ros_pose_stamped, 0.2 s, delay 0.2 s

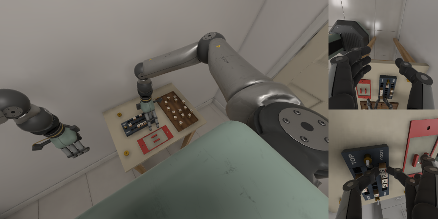R 486 -146 851, -20 15 -97, -98 -1 20, 10, tips 0 -16 144, 23 82 144, 0 12 146, -23 78 145. L 471 200 948, 0 0 -100, 100 0 0, 52, tips 0 35 145, 23 -34 147, 0 -34 147, -23 -34 147. Base. Head -31 56. Camera 117 -37 1500, 48 -29 -83, -52 -85 0
right_pose: {position: {x: 0.4861, y: -0.1460, z: 0.8510}, orientation: {x: 0.702, y: -0.702, z: -0.123, w: 0.020}}
right_gripper: {position: 0.0105}
right_thumb: {thumb_x: 0.0000, thumb_y: -0.0159, thumb_z: 0.1441}
right_index: {index_x: 0.0230, index_y: 0.0820, index_z: 0.1437}
right_middle: {middle_x: 0.0000, middle_y: 0.0123, middle_z: 0.1461}
right_ring: {ring_x: -0.0230, ring_y: 0.0778, ring_z: 0.1448}
left_pose: {position: {x: 0.4714, y: 0.2000, z: 0.9484}, orientation: {x: -0.709, y: -0.706, z: 0.001, w: 0.001}}
left_gripper: {position: 0.0518}
left_thumb: {thumb_x: 0.0000, thumb_y: 0.0354, thumb_z: 0.1450}
left_index: {index_x: 0.0230, index_y: -0.0341, index_z: 0.1465}
left_middle: {middle_x: 0.0000, middle_y: -0.0341, middle_z: 0.1465}
left_ring: {ring_x: -0.0230, ring_y: -0.0341, ring_z: 0.1465}
base: {forward: 0.0000, left: 0.0000, turn_left: 0.000}
head: {pan: -0.548, tilt: 0.972}

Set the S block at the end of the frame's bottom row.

right_pose: {position: {x: 0.4834, y: -0.1433, z: 0.8498}, orientation: {x: 0.706, y: -0.706, z: -0.050, w: 0.013}}
right_gripper: {position: 0.0000}
right_thumb: {thumb_x: 0.0000, thumb_y: -0.0043, thumb_z: 0.1394}
right_index: {index_x: 0.0230, index_y: 0.0816, index_z: 0.1439}
right_middle: {middle_x: 0.0000, middle_y: -0.0049, middle_z: 0.1382}
right_ring: {ring_x: -0.0230, ring_y: 0.0782, ring_z: 0.1447}
left_pose: {position: {x: 0.4715, y: 0.1999, z: 0.9484}, orientation: {x: -0.709, y: -0.706, z: 0.001, w: 0.002}}
left_gripper: {position: 0.0515}
left_thumb: {thumb_x: 0.0000, thumb_y: 0.0347, thumb_z: 0.1452}
left_index: {index_x: 0.0230, index_y: -0.0342, index_z: 0.1465}
left_middle: {middle_x: 0.0000, middle_y: -0.0342, middle_z: 0.1465}
left_ring: {ring_x: -0.0230, ring_y: -0.0342, ring_z: 0.1465}
base: {forward: 0.0000, left: 0.0001, turn_left: 0.000}
